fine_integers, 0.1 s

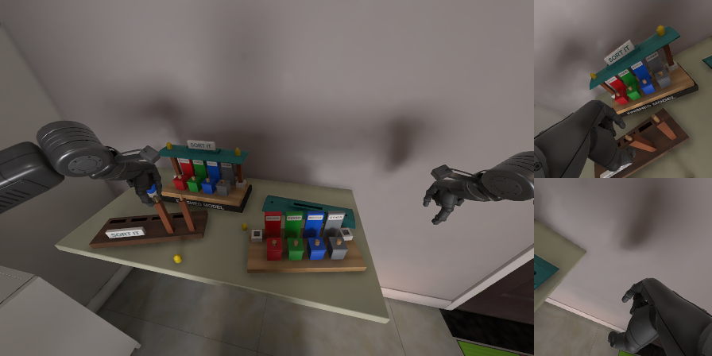R 498 -465 120, 0 0 -100, 95 -31 0, 37, tips 15 11 124, 15 83 126, 6 43 74, -10 40 66, -21 39 59. L 485 325 173, 0 0 -100, -99 -13 0, 22, tips 15 -21 124, 15 -72 126, 6 -43 74, -10 -40 66, -21 -39 59. Base. Camera 120 2 499, 81 2 -58, 3 -100 0
49792,-46510,12037,-25369,-18488,21,3734,1500,1075,12435,1539,8279,12568,584,4340,7379,-989,3996,6580,-2108,3903,5941,48518,32482,17325,-23623,20656,-39,2184,1501,-2104,12409,1543,-7240,12558,579,-4336,7430,-1008,-3989,6605,-2134,-3877,5939,0,0,0

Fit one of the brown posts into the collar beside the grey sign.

49785,-46495,12030,-25364,-18481,25,3703,1498,1086,12436,1541,8297,12568,582,4340,7390,-993,3996,6588,-2161,3906,5973,48452,32440,15553,-23759,20594,70,1565,1497,-2463,12409,1540,-6791,12557,569,-4345,7449,-1011,-3994,6623,-2104,-3879,5938,2,6,-2
